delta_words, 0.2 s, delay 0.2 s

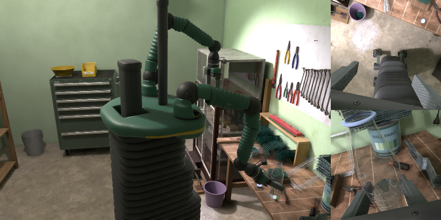R 600 869 1222, 84 53 6, 8 0 -100, 55. L 281 446 1579, 0 100 -1, 26 -1 -97, 110. Base. Camera 1021, 0 34 94, 100 0 0

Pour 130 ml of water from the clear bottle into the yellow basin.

R up 76 away 4 ccw 1 close 2 L right 0 tipaway 0 B500500500
